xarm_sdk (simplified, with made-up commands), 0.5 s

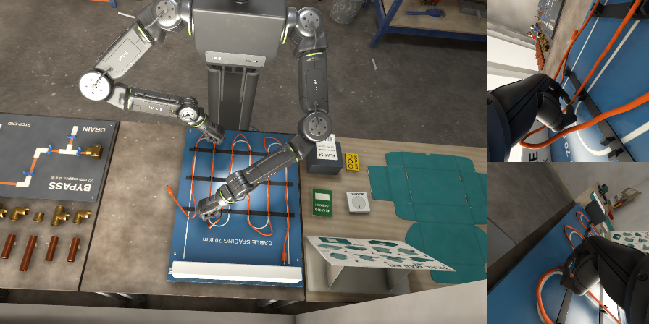R 263 -51 31, 17 0 -98, 0 100 0, 0, tips 12 30 91, 16 42 92, 6 37 54, -8 36 48, -18 35 44. L 570 -57 32, 42 0 -91, 0 100 0, 0, tips 15 -31 91, 16 -45 92, 5 -37 54, -9 -35 48, -18 -34 44. Base. Camera 914 -16 1137, -46 6 -89, -3 100 9
right.set_servo_cartesian([262.8, -51.4, 31.2, 179.9, 9.9, 180.0])
right.set_gripper_position(0)
right.move_thumb(12.5, 29.6, 90.7)
right.move_index(16.1, 41.9, 92.0)
right.move_middle(5.7, 37.0, 54.4)
right.move_ring(-8.0, 36.1, 48.2)
right.move_little(-17.8, 34.8, 43.8)
left.set_servo_cartesian([569.9, -57.5, 32.0, 179.9, 24.9, -179.8])
left.set_gripper_position(0)
left.move_thumb(14.7, -31.0, 90.9)
left.move_index(16.3, -44.5, 91.6)
left.move_middle(5.4, -36.9, 54.3)
left.move_ring(-8.8, -35.2, 48.5)
left.move_little(-18.0, -34.1, 43.9)
base.move(0.0, 0.0, 0.0)

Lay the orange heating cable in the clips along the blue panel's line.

right.set_servo_cartesian([262.8, -38.5, 16.7, 179.8, 9.9, 180.0])
right.move_thumb(15.4, 39.9, 85.7)
right.move_index(18.0, 32.9, 85.0)
right.move_middle(5.7, 37.9, 53.5)
right.move_ring(-8.2, 35.7, 47.5)
right.move_little(-18.0, 35.1, 43.3)
left.set_servo_cartesian([569.9, -65.6, 16.9, 179.9, 25.1, -179.7])
left.set_gripper_position(5)
left.move_thumb(15.9, -41.0, 85.9)
left.move_index(17.6, -36.5, 86.6)
left.move_middle(5.3, -37.2, 53.5)
left.move_ring(-8.8, -36.2, 47.5)
left.move_little(-18.0, -34.9, 43.1)
base.move(0.1, 0.0, 0.0)
